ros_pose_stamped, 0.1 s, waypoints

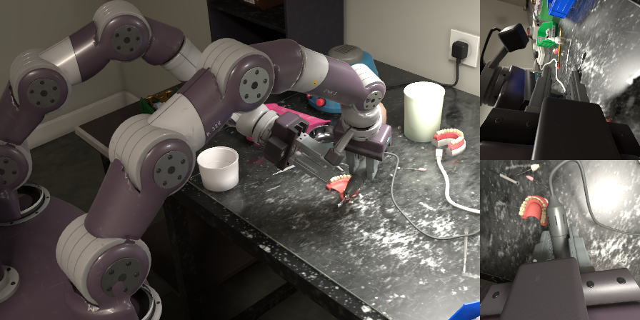R 618 -165 99, 26 20 -94, 36 -93 -10, 26. L 530 -159 140, 22 -92 -33, -15 30 -94, 26. Camera -198 -897 835, 49 68 -54, 77 -63 -9
right_pose: {position: {x: 0.6180, y: -0.1650, z: 0.0993}, orientation: {x: -0.971, y: -0.172, z: -0.147, w: 0.078}}
right_gripper: {position: 0.0262}
left_pose: {position: {x: 0.5305, y: -0.1585, z: 0.1405}, orientation: {x: -0.126, y: 0.806, z: -0.577, w: 0.045}}
left_gripper: {position: 0.0259}

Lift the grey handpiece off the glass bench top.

right_pose: {position: {x: 0.6177, y: -0.1648, z: 0.1004}, orientation: {x: -0.971, y: -0.171, z: -0.147, w: 0.072}}
right_gripper: {position: 0.0001}
left_pose: {position: {x: 0.5312, y: -0.1701, z: 0.1400}, orientation: {x: -0.086, y: 0.803, z: -0.588, w: 0.041}}
